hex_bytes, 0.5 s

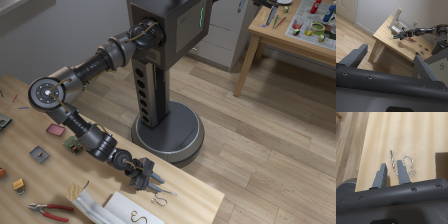R -36 919 330, 67 72 -20, -28 0 -96, 24. L 330 517 849, -40 39 -83, -91 -26 31, 110. Camera 974, 0 80 60, 100 0 0

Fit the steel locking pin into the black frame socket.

7E97FB877800800800CE18007FF7FF800800800000
